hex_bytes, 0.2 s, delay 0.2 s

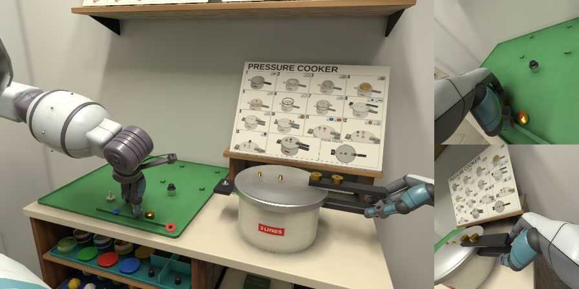R 359 346 589, -78 57 27, 33 0 95, 11, tips 23 36 153, 23 79 154, 9 55 78. L -226 443 724, -1 100 0, 45 0 -90, 7, tips 24 -37 133, 27 -75 135, 9 -54 92. Base. Camera 455, 0 32 95, 100 -1 0

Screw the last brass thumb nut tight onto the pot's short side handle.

800800800800800800FFF80080080080080080080080080080C80671F800800839FFF8027F07F77FD8127F88008017DB800800800
